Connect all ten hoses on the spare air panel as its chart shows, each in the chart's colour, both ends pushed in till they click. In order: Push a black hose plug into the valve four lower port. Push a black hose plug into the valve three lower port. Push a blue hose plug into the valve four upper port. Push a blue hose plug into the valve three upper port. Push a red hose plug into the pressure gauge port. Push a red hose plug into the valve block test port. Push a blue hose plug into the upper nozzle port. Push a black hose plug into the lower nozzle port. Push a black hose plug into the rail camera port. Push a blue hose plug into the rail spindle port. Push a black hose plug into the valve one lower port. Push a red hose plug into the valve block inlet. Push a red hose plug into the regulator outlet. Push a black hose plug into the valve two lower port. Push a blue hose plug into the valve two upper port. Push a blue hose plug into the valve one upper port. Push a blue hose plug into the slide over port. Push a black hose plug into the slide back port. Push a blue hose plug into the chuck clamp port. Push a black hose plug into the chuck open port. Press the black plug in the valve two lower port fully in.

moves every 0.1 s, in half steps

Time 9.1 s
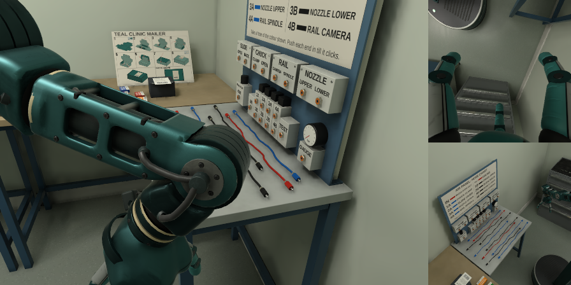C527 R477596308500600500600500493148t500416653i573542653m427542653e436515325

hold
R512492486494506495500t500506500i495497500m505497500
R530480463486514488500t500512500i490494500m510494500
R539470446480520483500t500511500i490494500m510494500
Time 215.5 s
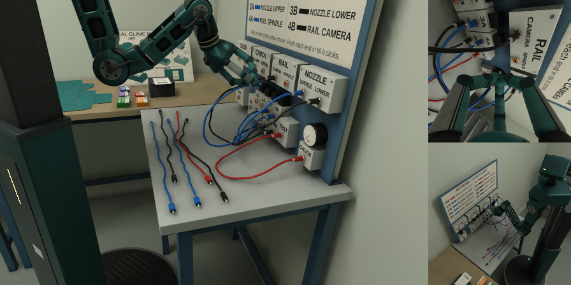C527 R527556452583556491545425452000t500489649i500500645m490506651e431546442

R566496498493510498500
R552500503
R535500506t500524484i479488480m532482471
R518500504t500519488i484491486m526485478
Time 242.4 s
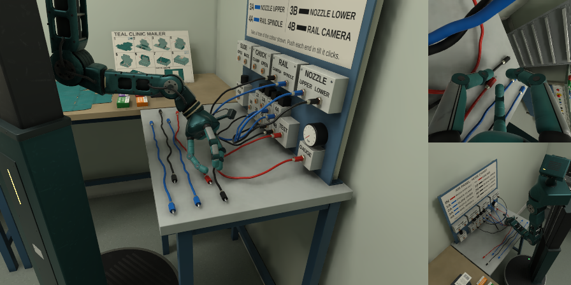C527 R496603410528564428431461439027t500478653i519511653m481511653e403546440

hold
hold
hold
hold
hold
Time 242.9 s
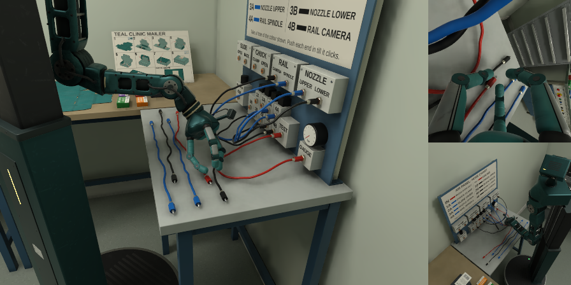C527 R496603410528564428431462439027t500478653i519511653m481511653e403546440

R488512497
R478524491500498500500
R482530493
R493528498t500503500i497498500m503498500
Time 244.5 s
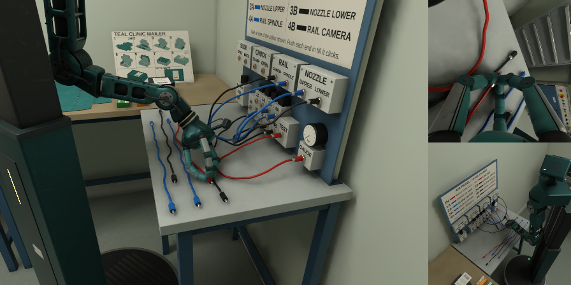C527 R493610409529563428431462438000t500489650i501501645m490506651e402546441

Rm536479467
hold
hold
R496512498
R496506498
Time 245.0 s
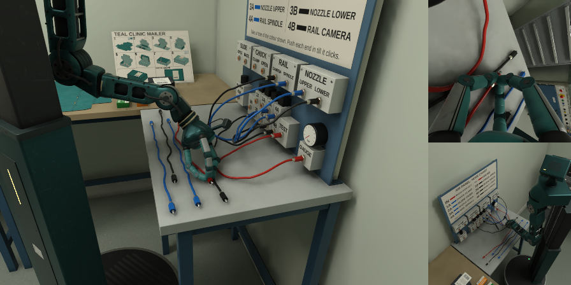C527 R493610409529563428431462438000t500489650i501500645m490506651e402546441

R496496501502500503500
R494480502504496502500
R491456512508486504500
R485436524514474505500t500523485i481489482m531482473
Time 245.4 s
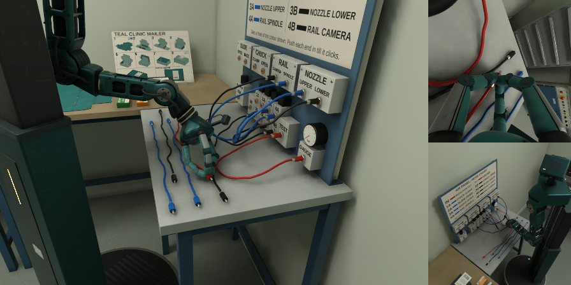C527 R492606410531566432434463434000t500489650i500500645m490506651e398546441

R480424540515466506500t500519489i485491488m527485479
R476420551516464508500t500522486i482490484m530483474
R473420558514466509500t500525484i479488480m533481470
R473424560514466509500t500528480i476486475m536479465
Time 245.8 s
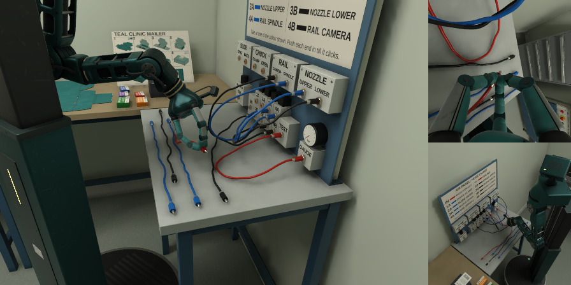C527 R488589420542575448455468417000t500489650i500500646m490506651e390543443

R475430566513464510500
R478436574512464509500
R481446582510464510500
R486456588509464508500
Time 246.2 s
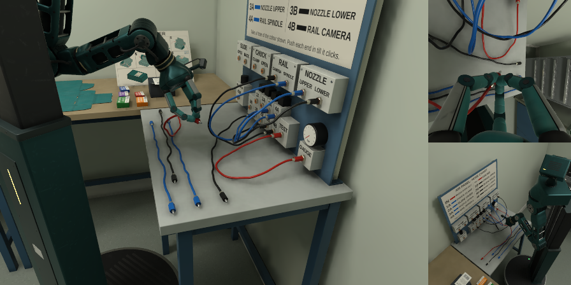C527 R483576436548581467480473406000t500489650i500500646m490506651e388543442

R495468594508462507500
R500480600506462505500
R505490604507462502500
R509498606506462498500
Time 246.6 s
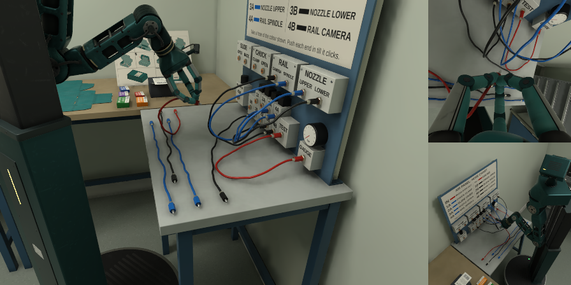C527 R483571457553583484507477403000t500489650i500500645m490506651e394544435

R517506605504462495500
R522510603504464492500
R534516599505466486500
R547522592507466482500
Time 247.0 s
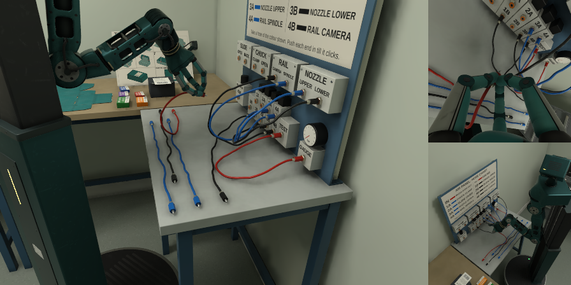C527 R487572479560580501531478407000t500489650i500500646m490506651e403546434

R559530578510466480500
R569538566512468479500
R577546552512472479500
R579548546510476480500
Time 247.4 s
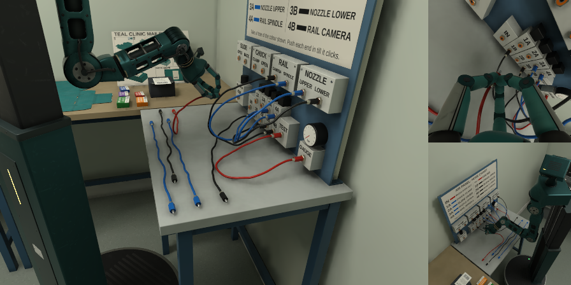C527 R501580494569570521548478415000t500489650i500500645m490506651e411547438

R580552543506486488500
R575552544
R564550545
R550546543500500500500
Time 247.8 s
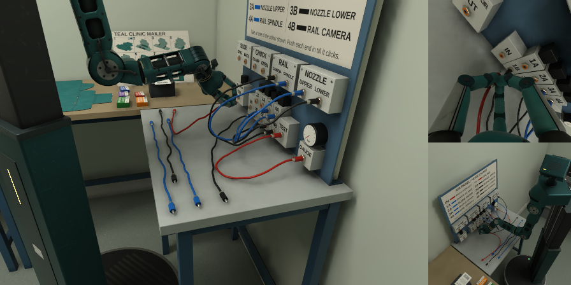C527 R516590503571565527552478417000t500489650i500500645m490506651e425547445

R538538534
R531528522
R520516510
R508508504t500525483i478487479m534481468
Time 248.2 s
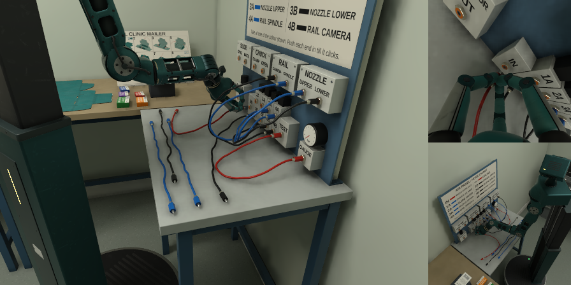C527 R523596508571565527552478417000t500489650i500500645m490506651e432545449

R501502502t500520488i484491486m529484477
Rt500519489i485491487m527485478
hold
R500500500
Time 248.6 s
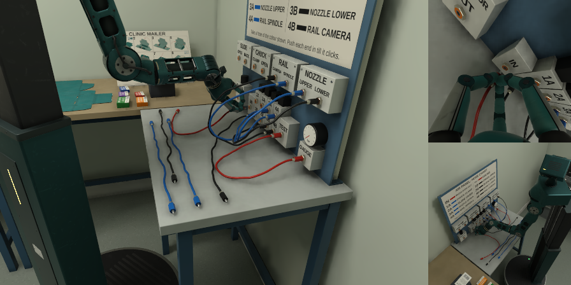C527 R523596509571565527552478417000t500489650i500500646m490506651e433545449

hold
hold
hold
hold
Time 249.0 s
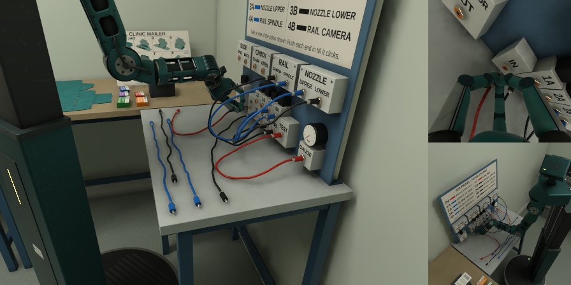C527 R523596508571565527552478417000t500489650i500500646m490506651e433545449

R508498504498508504500
R515494506498516507500
R518494507499514506500
R515498504
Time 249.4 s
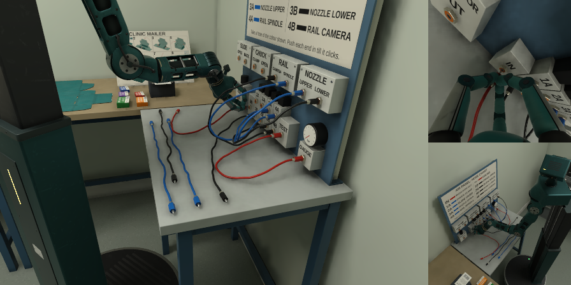C527 R525595509570568521546479414000t500489650i500500646m490506651e435544451

R512500503
R512498503t500521487i483490485m529484476
R516498505t500524485i480489482m532482472
R521498504t500526482i477487477m535480467
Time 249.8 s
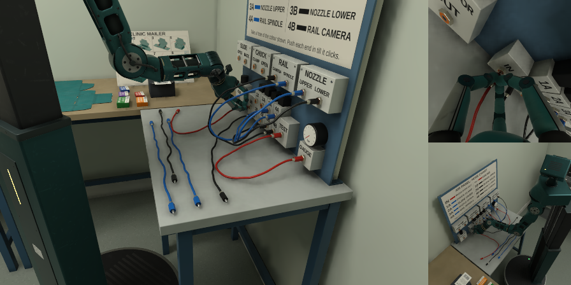C527 R527595510570569521546479414000t500489650i500500645m490506651e437544452

R519498506t500528481i476486476m536479465
Rt500528480
hold
hold
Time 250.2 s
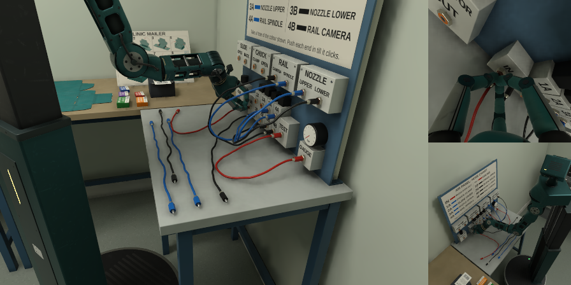C527 R527595510569569521546479414000t500489650i500500645m490506651e438543452

R511500504t500525483i480488480m533481470
R507500502t500512493i493496494m519489486
Rt500496500i512507504m499500498
Rt500490502i519511507m492505501
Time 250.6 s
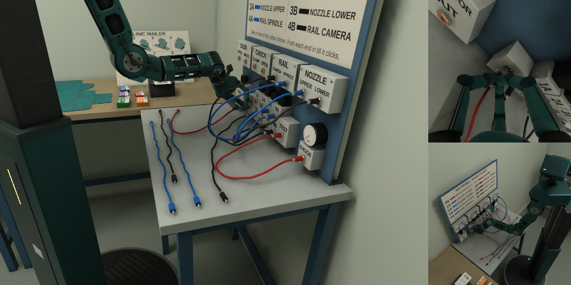C527 R527595510570568521546479414004t500487650i504502647m489506651e437544452

R506500501t500489503i517510507m490506502
R497502500500500497500m492505502
R496502498502500486500t500498501i507504503m497502501
R494506499505498474500i507504502
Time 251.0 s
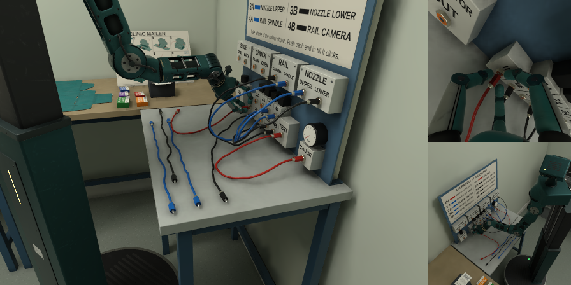C527 R527596510574563521545477413026t500478653i517510652m481511653e436544451

R493510500507496470500
R493510500508496467500i502501501
R493508500508498467500i499500500m501500500
R492510499508498467500
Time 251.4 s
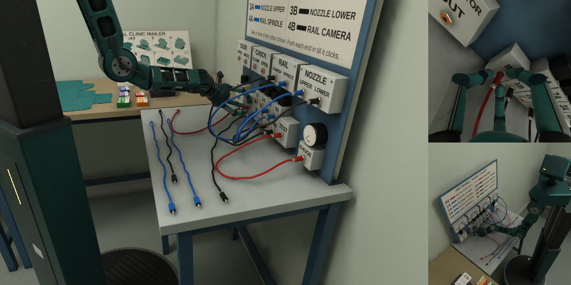C527 R526597510586543526540472413027t500478653i520511653m481511653e430546449

R492510499508498467500
R494510499506498465500
R496510501506498468500
R496508501507498470500
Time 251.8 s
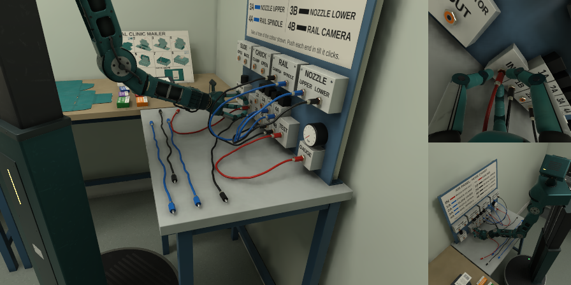C527 R525599510593521529534467412027t500478653i519511653m481511653e429546449

R499504498505498476500
hold
R502498499
Rt500501500i499499500m501499500
Rt500506500i495497500m505497500
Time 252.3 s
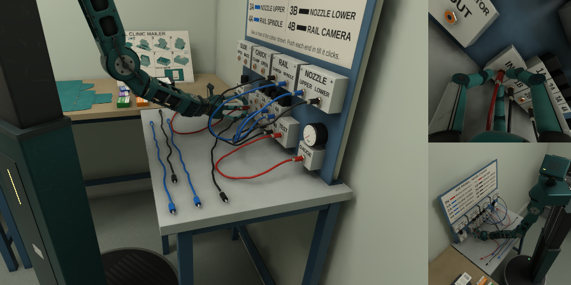C527 R525599510595513529532466412026t500479653i519511653m482511653e431545450

hold
Rt500506500i495497500m505497500
Rt500506500i495497500m505497500
Rt500506500i495497500m505497500
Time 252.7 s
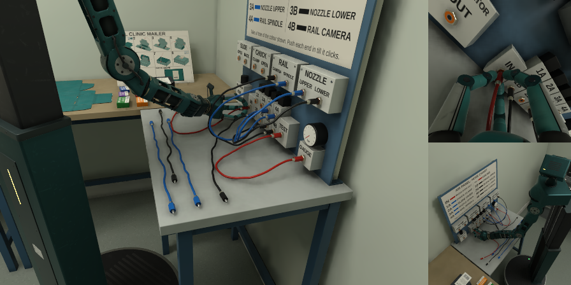C527 R525599510595513530532466412013t500486653i513508653m487507653e431545450

Rt500501499i494497499m501499499
Rt500503498i497498498m503498498
Rt500516491i482489488m520488487
Rt500527483i470483475m533481474
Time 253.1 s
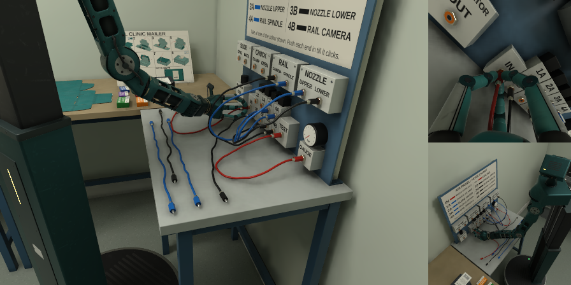C527 R525599510595513530532466412008t500488652i510506653m488507653e431545450

Rt500525485m531482476
hold
R497500500
hold
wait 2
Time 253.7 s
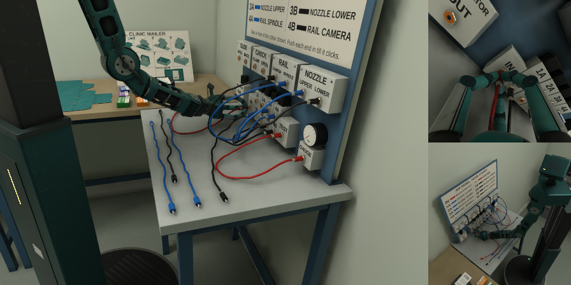C527 R525599510595513530532466412006t500489652i510506652m489506652e431545450

R501500502499504506500
R505498504497508510500
R511496504t500527482i468482473m533481472
R516498505t500530479i465480468m536479467
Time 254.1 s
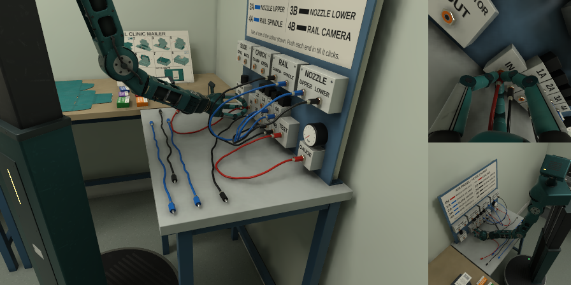C527 R525599510595518526531466411006t500489652i510506652m489506652e430545450

R525500506t500532477i463479464m539478463
R532498509
R534498509
R537498510
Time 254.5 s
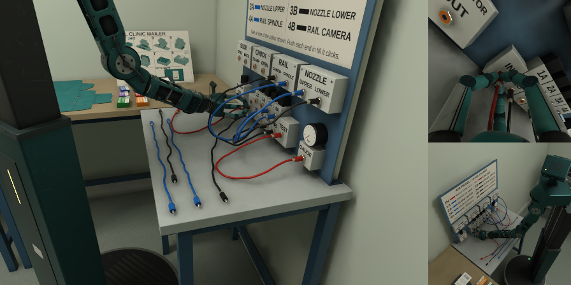C527 R527599511595518526531466411006t500490651i509505651m489506652e433545451

R532498509
hold
hold
R529498508
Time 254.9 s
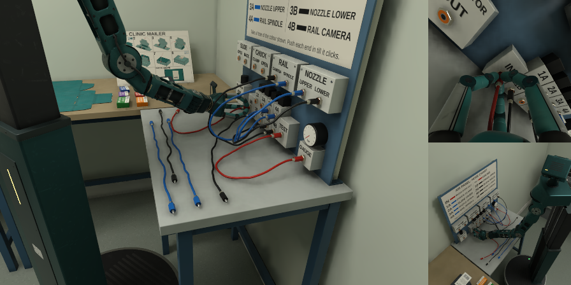C527 R527599511595518526531466411006t500490651i509505651m489506652e434545452

R519498506
R510498503
R500500500
R496498498
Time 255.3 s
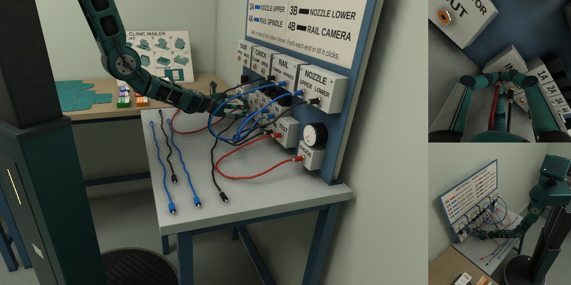C527 R527599510595518526531466411006t500489651i509505651m489506652e432545450

R495498496
Rt500528482i468481472m534480471
R496500498t500527483i469482474m533481473
Rt500529480i466480469m536479468
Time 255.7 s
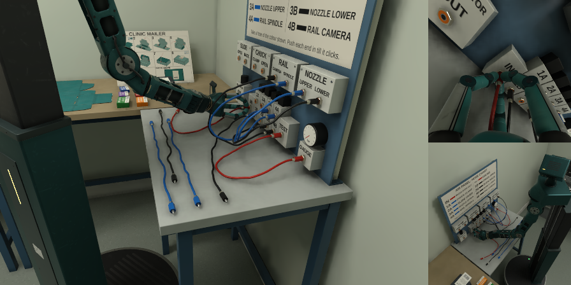C527 R527599510595518526531466411006t500489652i510505651m489506652e431545450

Rt500532477i463479464m539478463
Ri463479465m538478463
R497500500t500523484i472484476m529483475
R500500500t500504495i492496493m509495492
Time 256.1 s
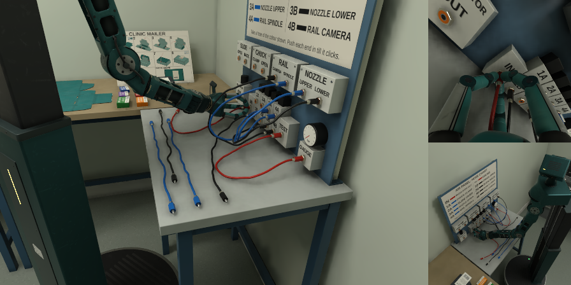C527 R527599510595518526531466411006t500489651i510506651m489506652e431545450

Rt500490500i508505500m493504499
Rt500488501i511506501m491505500
Rt500488502i511507502m490506502
R496498498t500495502i506503502m494503502
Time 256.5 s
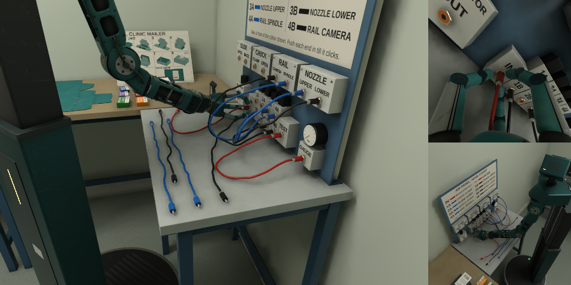C527 R527599510595518526531466411030t500476652i520512652m480511652e431545450

R484494495t500500501i501501501m499501501
R466486488
R447474482
R437462480500498500500
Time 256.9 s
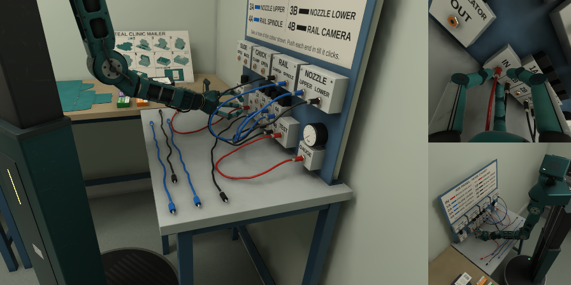C527 R519595508595518526531466411030t500477653i520512653m480512653e423547445

R439452478496488501500
R444452482491476504500t500501500i499499500m501499500
R445466494486470505500
R442482509485468506500
